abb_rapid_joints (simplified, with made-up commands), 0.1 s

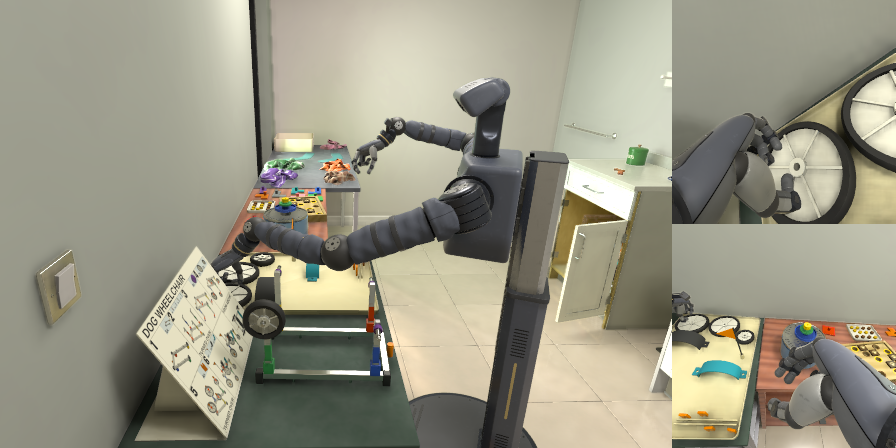R joints 117 82 -104 105 111 -58 26, 511 -331 1126, -5 50 -87, 100 9 0, 27, tips 15 25 125, 24 68 125, 6 67 125, -10 40 66, -22 39 60. L joints 63 17 -50 44 23 -65 50, 761 257 856, 0 0 -100, -90 -44 1, 20, tips 17 -23 106, 17 -72 107, 6 -44 75, -10 -40 66, -21 -39 60. Torso joints 694. Base. Camera -15 1279 1523, 35 -87 -35, -93 -37 1
T_ROB_R: MoveAbsJ [117.4,82.0,-103.6,104.6,110.5,-57.8,25.5], v10, fine, tool0;
T_ROB_R: g_MoveTo 27.3;
T_ROB_R: Set_thumb [15.2,25.3,124.5];
T_ROB_R: Set_index [24.0,68.0,125.3];
T_ROB_R: Set_middle [5.8,67.3,125.1];
T_ROB_R: Set_ring [-9.7,40.0,66.1];
T_ROB_R: Set_little [-21.5,38.8,59.8];
T_ROB_L: MoveAbsJ [62.9,17.0,-50.2,44.3,23.4,-65.0,49.5], v10, fine, tool0;
T_ROB_L: g_MoveTo 20.0;
T_ROB_L: Set_thumb [16.6,-22.5,106.1];
T_ROB_L: Set_index [16.8,-71.5,107.4];
T_ROB_L: Set_middle [6.3,-43.6,74.6];
T_ROB_L: Set_ring [-9.8,-40.2,66.4];
T_ROB_L: Set_little [-21.2,-39.2,59.8];
Set_torso [694.0];
Set_base [0.0,0.0,0.0];

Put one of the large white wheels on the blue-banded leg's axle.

T_ROB_R: MoveAbsJ [117.3,82.0,-103.6,104.5,110.6,-57.8,25.4], v10, fine, tool0;
T_ROB_R: g_MoveTo 27.7;
T_ROB_R: Set_thumb [15.4,25.4,124.5];
T_ROB_R: Set_middle [5.8,67.4,125.1];
T_ROB_R: Set_little [-21.3,38.7,59.9];
T_ROB_L: MoveAbsJ [62.9,16.9,-50.3,44.2,23.4,-64.9,49.5], v20, fine, tool0;
T_ROB_L: g_MoveTo 20.2;
T_ROB_L: Set_thumb [17.3,-22.2,106.5];
T_ROB_L: Set_index [16.8,-71.7,107.4];
T_ROB_L: Set_middle [6.3,-43.5,75.0];
T_ROB_L: Set_ring [-9.8,-39.9,66.8];
T_ROB_L: Set_little [-20.4,-39.2,59.4];
